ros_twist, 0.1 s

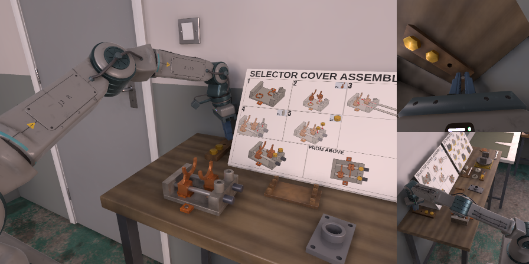R 775 -113 35, 14 -15 -98, 74 67 1, 9. Base. Camera -18 -437 373, 82 46 -35, 47 -88 -5

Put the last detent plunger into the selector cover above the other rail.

twist: {linear: {x: 0.001, y: 0.001, z: 0.045}, angular: {x: 0.00, y: 0.00, z: 0.00}}
gripper: {position: 0.000}
cmd_vel: {linear: {x: 0.000, y: 0.000}, angular: {z: 0.00}}
